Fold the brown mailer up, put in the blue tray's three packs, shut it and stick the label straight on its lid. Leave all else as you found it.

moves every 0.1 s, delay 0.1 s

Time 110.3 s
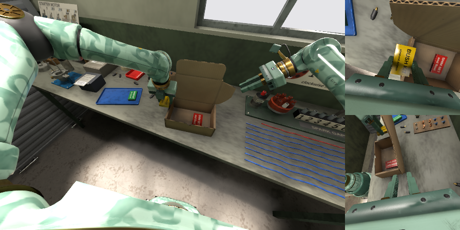C552 R573581350430571513524506597023e611552272 L496601350505597523598500478047e428521318

L555504484500502500500e551500503
L541515488500502499500
L525529492
L511541497
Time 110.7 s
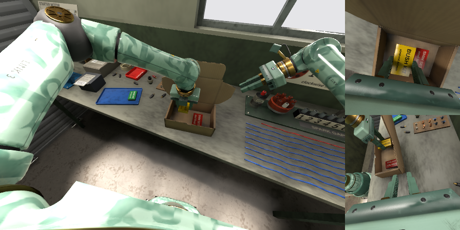C552 R572581350430571513524506597023e611552272 L514608345506597523597500476047e446525320

L502545499
L499537500
L498527500
L499517500
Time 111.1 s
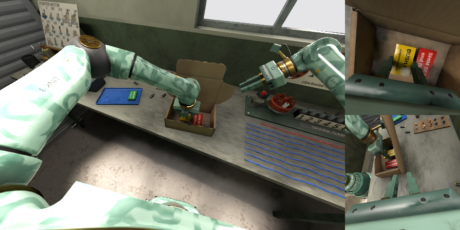C552 R573581350430571513524506597023e611552272 L515624344506597523597500476047e449536320

L499509500501500500512
L499504500
L499500499500500500500
hold
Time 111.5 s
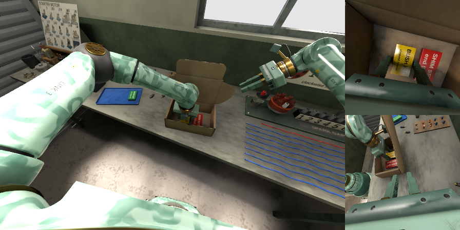C552 R573581350430571513524506597023e611552272 L515626344506597523597500476059e450537320

L500499500
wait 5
L499499499
hold
hold
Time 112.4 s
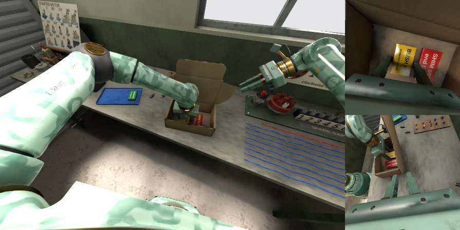C552 R573581350430571513524506597023e611552272 L515626344506597523597500476059e449537320

hold
L499477500
L499455500
L497447500
L492452501
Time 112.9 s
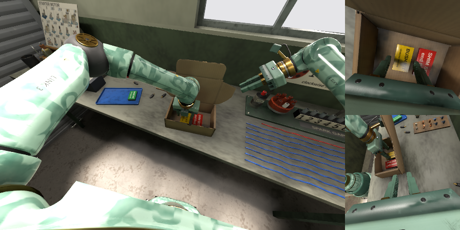C552 R573581350430571513524506597023e611552272 L515614344506597523597500476059e446528320

L478464505499499500500e477475497
L462478510498497500503e465483497
L448490514498496501500e455491496
L440497516498496501500
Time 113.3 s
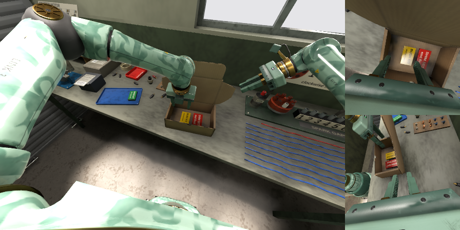C552 R573581350430570513524506597023e611552272 L503601348506597522598499478062e432520319

L438500517498496500500
L438500518498496500500
L439500522498495501500
L443500527498495501504
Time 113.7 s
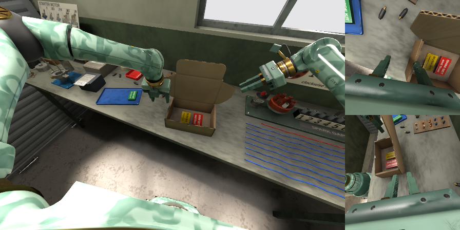C552 R573581350430571513524506597023e611552272 L476601355504598520599499484062e411522314

L447500534498494501500
L450500540497494501503
L451499542497494501500
L451500543498494501500
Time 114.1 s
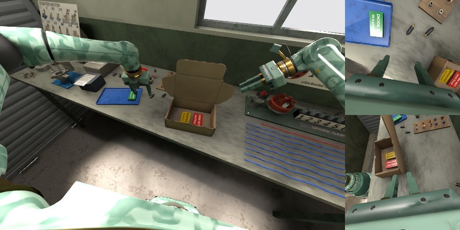C552 R573581350430571513524506597023e611552272 L454601370502599515600499493066e404527312

L452499543498494501500e509510505
L455500540498494501500e516511508
L472499525e513508507
hold
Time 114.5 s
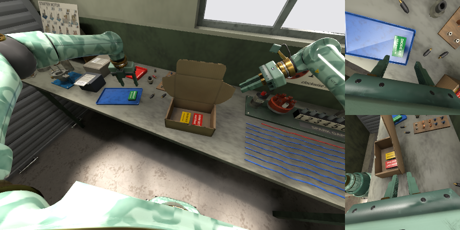C552 R573581350430571513524506597023e611552272 L434602387500599511600500501066e408532315

L500499501501499500500
hold
hold
hold
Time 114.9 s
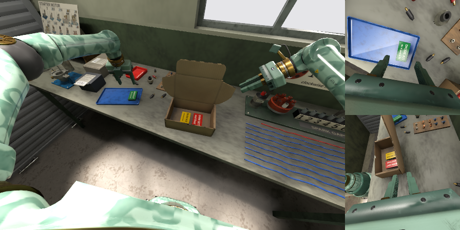C552 R573581350430571513524506597023e611552272 L433602388500599512600500502066e409532315

L501499499
L501508499
L501524500
L501537501
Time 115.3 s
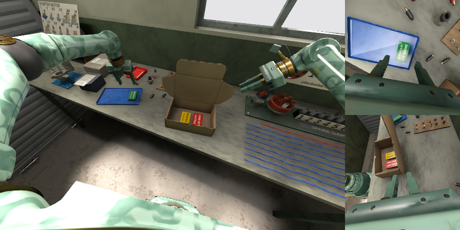C552 R573581351430571513524506597023e611552272 L433604388500599512600500502066e409535315

L501541501
L500537500500499500500
L500530499
L500521499501500500497
